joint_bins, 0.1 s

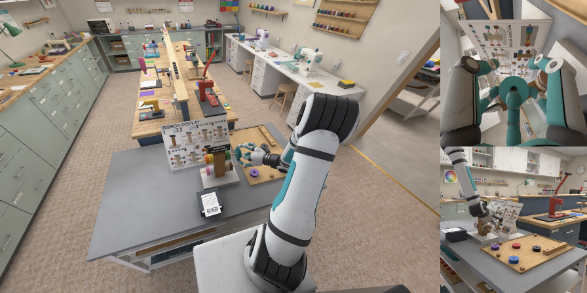R joints 40 32 128 96 68 92, 556 -111 194, 76 57 -32, -65 69 -31, 57, tips 0 -53 147, 50 -17 147, 21 29 148, 13 -17 94, -33 -10 148. Torso joints 675. Base. Camera 20 162 844, 67 -20 -71, -28 -96 0

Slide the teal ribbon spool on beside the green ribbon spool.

123 126 132 133 127 126 68 128 128 128 128 128 128 128 128 128 128 128 128 128 128 128 128 128 128 128
